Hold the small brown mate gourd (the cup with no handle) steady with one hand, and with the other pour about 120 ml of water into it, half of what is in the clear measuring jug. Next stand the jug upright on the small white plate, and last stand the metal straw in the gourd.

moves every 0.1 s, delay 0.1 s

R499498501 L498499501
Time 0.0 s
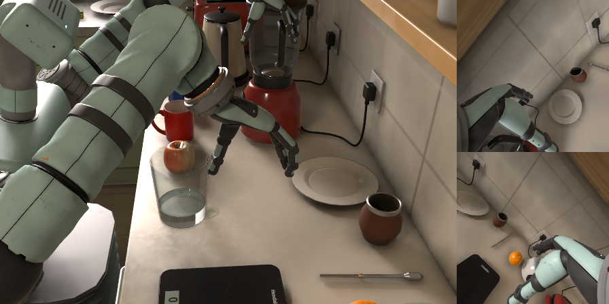C532 R508591389500600500600500507080t513490603i518589604m503590605e444583337 L521583494500600500400500492081t513510603i518411604m503410605e460576545

Rt500499500i500502500
Rt500493497i500508496m500505498
Rt500486492i500512493m500512493
Rt499483489i500517489m500514491
Rt500486489i500517487m500513490
Rt500491492m500510492
Ri500505494m500507494
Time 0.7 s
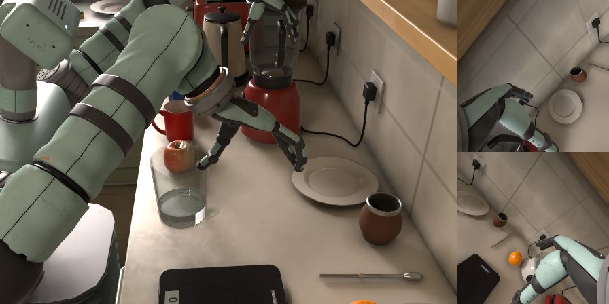C532 R508591390500600500600500507080t512473593i518604597m503603597e444583337 L521583494500600500400500492081t513510603i518411604m503410605e460576545

Ri500503497
Ri500501499
Lt500501500i500498500
Lt500507497i500492496m500495498
Lt500513493i500486493m500489494
Lt499517489i500482488m500483489
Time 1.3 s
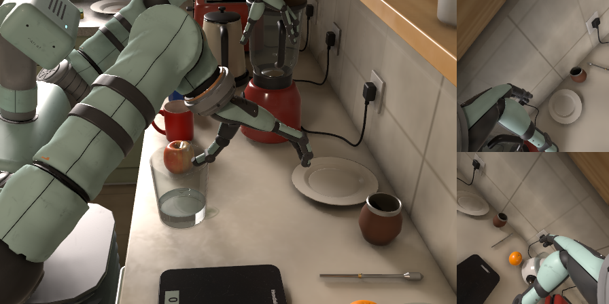C532 R508591389500600500600500507080t513469589i518610590m503610591e444583337 L521583494500600500400500492081t513512603i518410604m503410605e460576545

Lt499514489i500485489m500487490
Lt499509492i500490492m500491493
Li500493494m500494495
Lt501502498i500495495
Li500496496
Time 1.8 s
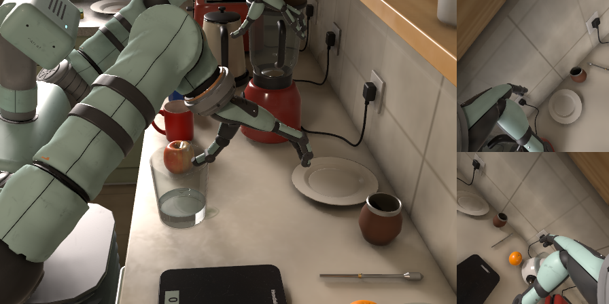C532 R508591389500600500600500507080t513469589i518610590m503610591e444583337 L521583494500600500400500492081t512530590i518392594m503392593e460576545

Li500497495
Li500497495
Li500497496
Li500502501m500501501
R498501503501500499500 L499500498499499499500t500495505i500512509m500506505
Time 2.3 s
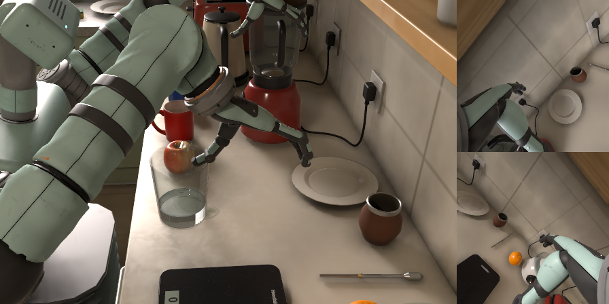C532 R508591389500600500600500507080t513469589i518610590m503610591e444583337 L521583494500600500400500492081t513531589i518389589m503390591e460576545

R498506507503499498500 L499503495498498498500t500490508i500514510m500512509
R499513514507498496500 L499509489497496497500t500489508i500507505m500511508
R500521522510498494500 L499515482495494495500i500505503m500506503
R500527527513497493500 L500519478494492494500t500497502m500500499
R499530530515496492500 L500521478493492493500t500498500i500509504m500503500
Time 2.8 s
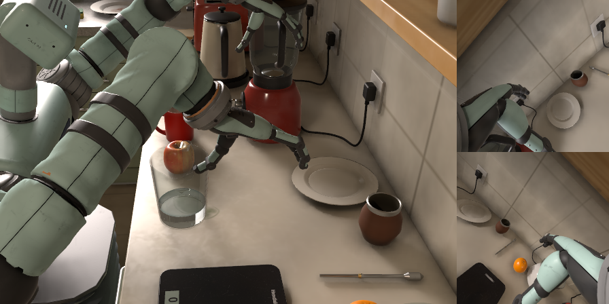C532 R509598396506599510599494509080t512469589i518610590m503610591e443587334 L521588488505600495401504486081t513521598i517400598m503401600e461578545

R499531532516495492500 L501523478492492492500t500503498i500501501m500501502
R499532533516494492500 L503524479491491492500t500499500
R499532533515493492500 L506525481490492492500t500494502i500503501m500501500
R498533534515491493500 L508526483490493491500t500482506i500512504m500506501
R498533534514490493500 L510526486490493491500t500500501i500499500m500501501
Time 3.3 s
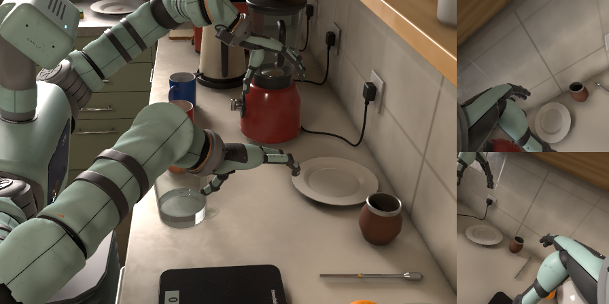C532 R509616414518591537596475515080t512469589i518610590m503610591e441594331 L524601475521596482406515469081t513518599i517404600m503402601e465582543

R497532533513489493500 L512526489490493491500t500505499i500494498m500498501
R496531533512487494500 L514527492490495491500m500497500
R496530532511485495500 L517526494490496491500
R496527530508484496500e524524507 L519524497490497492500t500502499
R496525528506484496500 L520523500490498493500
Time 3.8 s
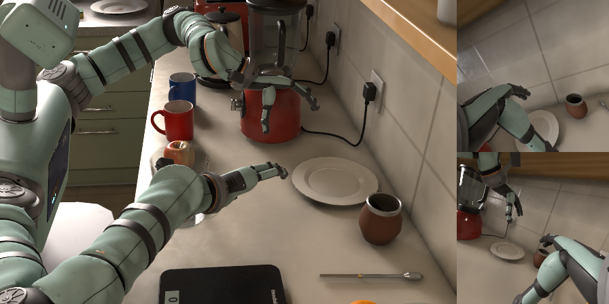C532 R508633433516577561587460528080t512469589i518610590m503610591e450604332 L533616468540586468414523455081t513518600i517403600m503402601e470593542

R496522526504484497500 L522521502490499494500
R495518524503483498500 L524520503489501495500
R494516522501483500500 L526520503489503496500
R494514520499483501500 L527518503489504497500
R495510518499483502500 L529516502489505498500
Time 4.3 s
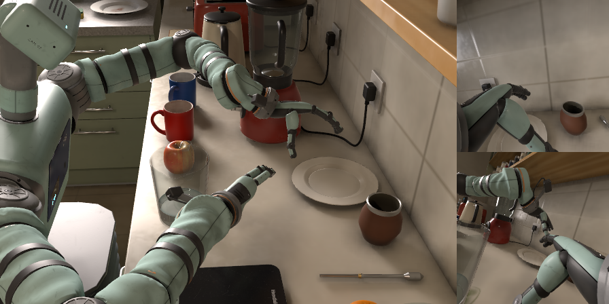C532 R506646446497573569573455551080t512469589i518610590m503610591e462611338 L547629468547574452416522450081t513519599i517403600m503402601e474608544

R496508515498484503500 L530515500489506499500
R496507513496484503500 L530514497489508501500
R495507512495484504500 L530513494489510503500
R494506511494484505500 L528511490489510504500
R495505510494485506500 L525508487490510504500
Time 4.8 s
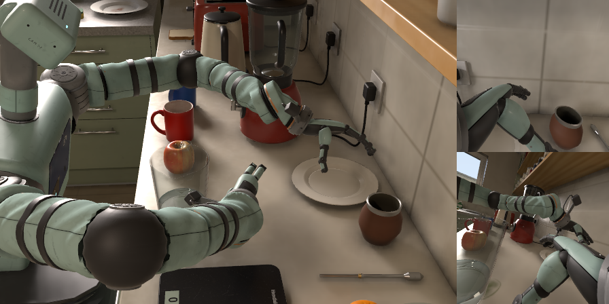C532 R503651455472575560555461574080t512469589i518610590m503610591e472592356 L564638466538563432409510459081t513519599i517403600m503402601e476619541

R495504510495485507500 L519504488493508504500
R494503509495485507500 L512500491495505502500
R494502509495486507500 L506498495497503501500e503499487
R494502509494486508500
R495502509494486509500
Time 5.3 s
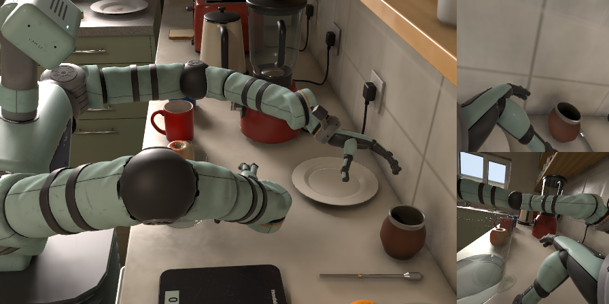C532 R500654459447574541535475590080t512469589i518610590m503610591e479586374 L573642460524556421404500471081t513519599i517403600m503402601e479620531

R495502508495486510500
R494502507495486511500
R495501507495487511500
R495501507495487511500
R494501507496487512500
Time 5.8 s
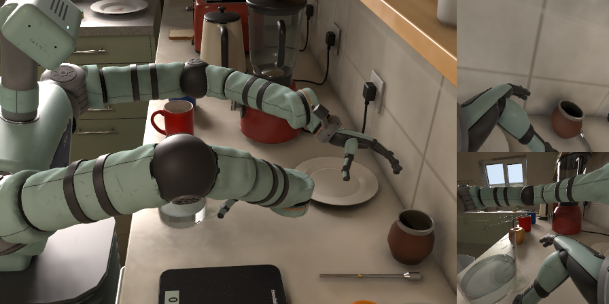C532 R497655463425564516512490599080t512469589i518610590m503610591e485591390 L573641460524556421404500471081t513519599i517403600m503402601e479620531

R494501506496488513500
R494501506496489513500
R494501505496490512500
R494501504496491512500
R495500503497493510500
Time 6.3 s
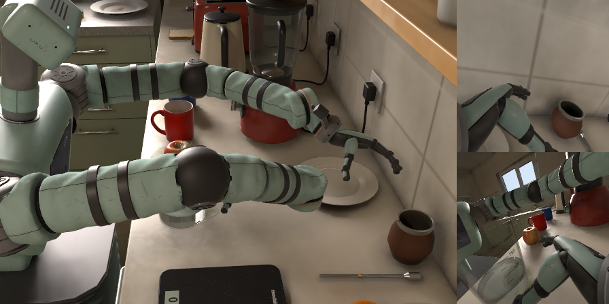C532 R494656465411545492491498600080t512469589i518610590m503610591e488604402 L573641460524556421404500471081t513519599i517403600m503402601e479620531

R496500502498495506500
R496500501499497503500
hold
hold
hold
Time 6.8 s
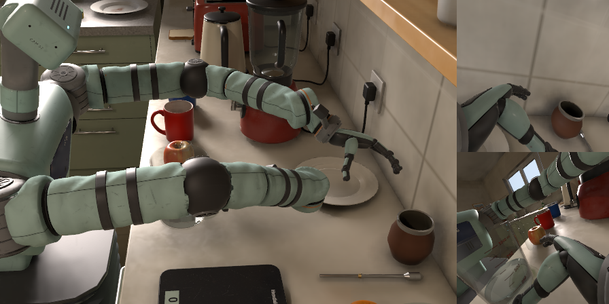C532 R493656466408535483482500598080t512469589i518610590m503610591e489611407 L573641460524556421404500471081t513519599i517403600m503402601e479620531

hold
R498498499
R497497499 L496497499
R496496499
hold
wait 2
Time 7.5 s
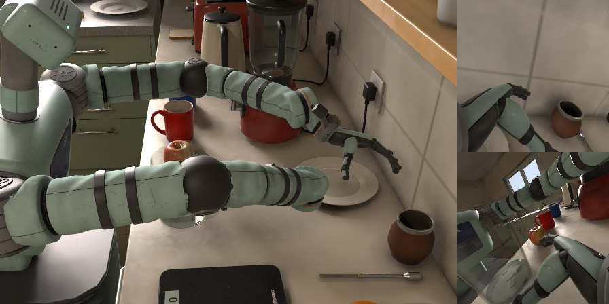C532 R493656466408535483482500598080t512469589i518610590m503610591e489610407 L573641460524556421404500471081t513519599i517403600m503402601e479619531

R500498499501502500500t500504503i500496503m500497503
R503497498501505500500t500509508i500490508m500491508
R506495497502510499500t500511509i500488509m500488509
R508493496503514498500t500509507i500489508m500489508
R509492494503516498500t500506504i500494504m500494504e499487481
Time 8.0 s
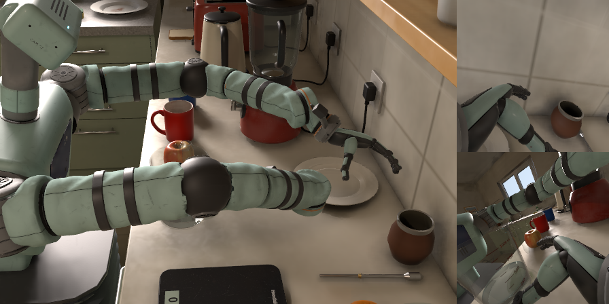C532 R495655466407536495494498600080t512477597i518600598m503601599e489609404 L573641460524556421404500471081t513519599i517403600m503402601e479619531

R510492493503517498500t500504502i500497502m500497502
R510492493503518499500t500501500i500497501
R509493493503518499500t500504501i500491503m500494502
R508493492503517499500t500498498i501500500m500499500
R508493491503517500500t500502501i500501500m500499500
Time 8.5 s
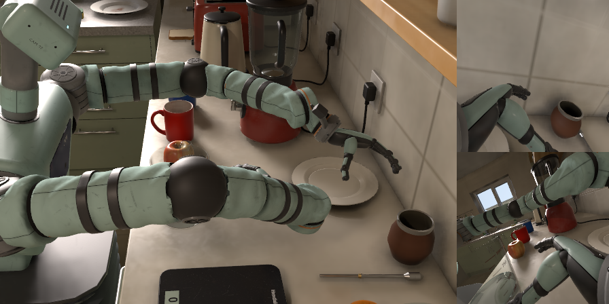C532 R501651463412537528527492596080t512483600i518591602m503594602e488600390 L573641460524556421404500471081t513519599i517403600m503402601e479619531

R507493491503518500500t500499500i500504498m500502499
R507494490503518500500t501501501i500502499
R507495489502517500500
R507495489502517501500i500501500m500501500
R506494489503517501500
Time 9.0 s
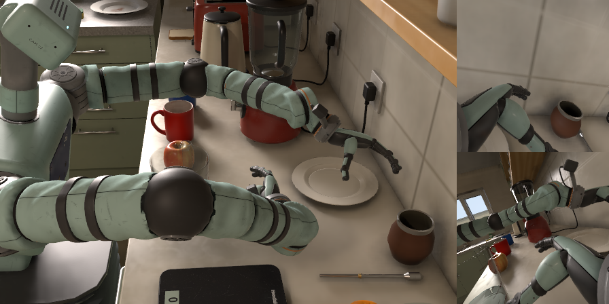C532 R507649459426535558557488581080t513483600i518595600m503596602e483596376 L573641460524556421404500471081t513519599i517403600m503402601e479619531

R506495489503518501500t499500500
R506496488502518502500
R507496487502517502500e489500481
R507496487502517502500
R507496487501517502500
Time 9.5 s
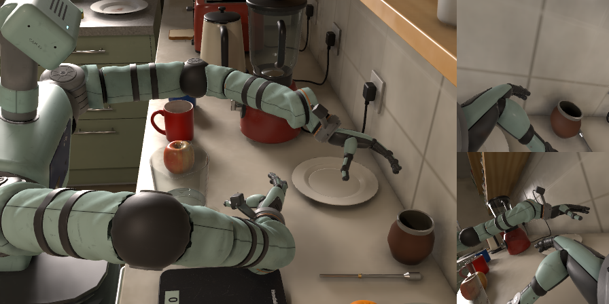C532 R512647453449530581582487556080t513483600i518596601m503596602e477595362 L573641460524556421404500471081t513519599i517403600m503402601e479619531

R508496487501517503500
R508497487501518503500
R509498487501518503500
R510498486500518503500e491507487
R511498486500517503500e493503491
